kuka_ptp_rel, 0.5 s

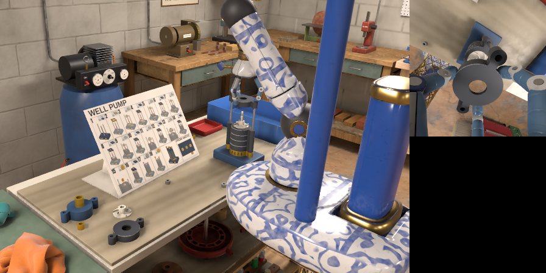R joints -23 36 -75 105 37 69 26, 417 -227 265, -1 0 -100, 0 -100 0, 67, tips 0 -42 146, 36 20 146, -36 21 146. Torso joints 578. Base. Camera -420 961 737, 60 -70 -40, -75 -66 4

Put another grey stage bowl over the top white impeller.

PTP_REL {A1 3.10, A2 2.96, A3 5.30, A4 3.99, A5 4.16, A6 -6.49, A7 -2.86}
GRIP(52.5)
